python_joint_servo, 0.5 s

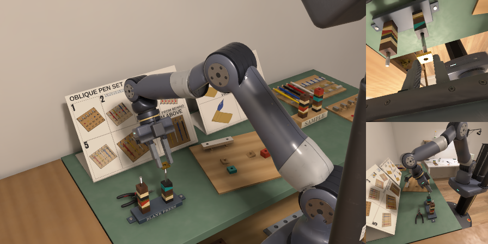R joints -12 52 57 10 101 19, 507 139 164, -53 6 -85, -12 -99 0, 25. Torso joints 531. Base. Camera -283 668 876, 68 -52 -52, -63 -78 -4
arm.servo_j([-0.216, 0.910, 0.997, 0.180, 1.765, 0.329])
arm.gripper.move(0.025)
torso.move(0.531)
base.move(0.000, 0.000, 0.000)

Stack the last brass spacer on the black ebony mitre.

arm.servo_j([-0.215, 0.927, 1.009, 0.179, 1.736, 0.323])
arm.gripper.move(0.000)
